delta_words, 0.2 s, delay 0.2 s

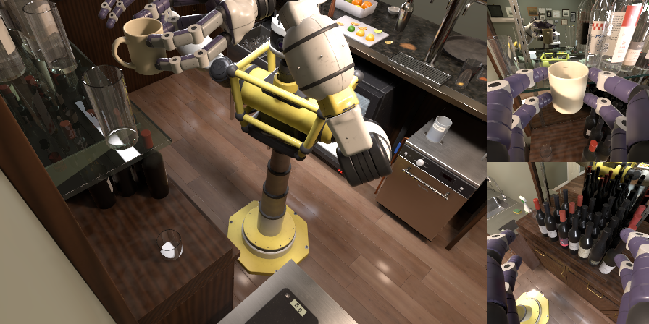R -375 624 1242, -17 50 -85, -98 2 21, 202, tips 29 -117 235, 29 116 235, -29 116 235, -29 -116 235. L -179 392 697, -87 17 -45, -46 0 89, 73, tips 29 50 234, 29 -48 234, -29 -45 234, -29 46 234. Camera 1059, 2 75 67, 100 -3 0

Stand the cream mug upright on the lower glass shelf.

R right 0 L left 41 down 2 near 23 tipaway 0 close 15t500491498i500515497m500514497r500485496
